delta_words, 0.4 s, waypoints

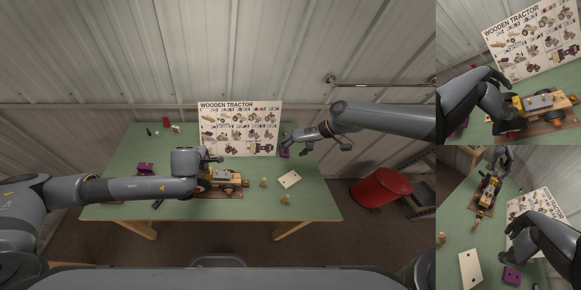R 322 515 395, 0 100 0, -94 0 34, 44, tips 17 17 123, 26 77 125, 6 77 124, -15 77 121. L -44 524 335, 23 97 1, 17 -3 -99, 28, tips 16 -16 123, 26 -77 125, 6 -44 75, -13 -40 66. Base. Head 0 50. Camera 1527, 0 77 64, 100 0 0

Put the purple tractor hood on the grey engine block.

R right 0 close 1t500500500i500500500m500500500r500499500 L up 3 open 1t500500500i500499500m500500500r500500500 B500500500 E500500
